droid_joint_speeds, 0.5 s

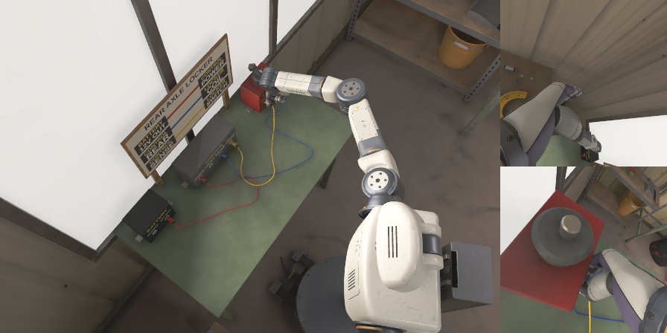R joints 59 75 -77 59 74 -74 114, 454 -697 807, 24 25 -94, -52 -79 -34, 8, tips 14 35 124, 24 58 126, 6 57 125, -10 42 56, -22 41 51. L joints 114 67 -55 124 76 -100 152, 471 279 1370, 79 -54 -29, -42 -82 39, 96, tips 15 12 123, 21 -106 124, 4 -106 125, -13 -107 122, -28 -104 102. Torso joints 678. Base. Camera 337 229 2265, 10 -39 -92, -99 -16 -4

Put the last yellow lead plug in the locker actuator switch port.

[0.00, 0.01, 0.00, 0.02, 0.00, 0.00, 0.01, 0.71, 0.000, -0.039, 0.007, 0.003, 0.034, 0.004, 0.000, 0.031, 0.004, 0.000, -0.001, 0.007, -0.001, 0.001, 0.005, 0.00, 0.00, 0.00, 0.00, 0.00, 0.00, 0.00, 0.00, 0.000, 0.000, 0.000, 0.000, 0.000, 0.000, 0.000, 0.000, 0.000, 0.000, 0.000, 0.000, 0.000, 0.000, 0.000, 0.000, 0.000, 0.000, 0.000]
